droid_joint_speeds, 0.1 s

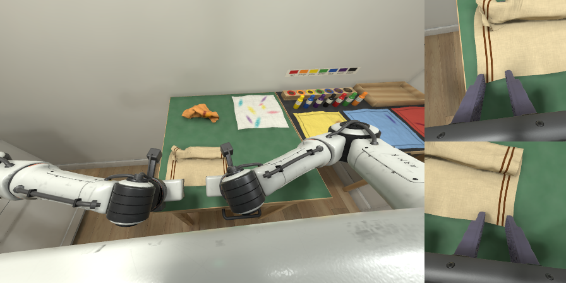R joints 62 24 -96 136 37 -105 109, 316 -70 837, 41 -1 -91, -3 -100 0, 36. L joints 64 37 -98 143 35 -98 103, 318 117 837, 41 -1 -91, -2 -100 0, 36. Torso joints 364. Base. Head -6 54. Camera 142 -7 1323, 58 -6 -81, -10 -100 0

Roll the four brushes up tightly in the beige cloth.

[-0.04, 0.03, -0.06, -0.11, -0.09, 0.12, -0.06, 0.72, -0.03, 0.05, -0.04, -0.16, -0.08, 0.19, -0.14, 0.72, 0.000, 0.000, 0.000, 0.00, 0.00, 0.00]
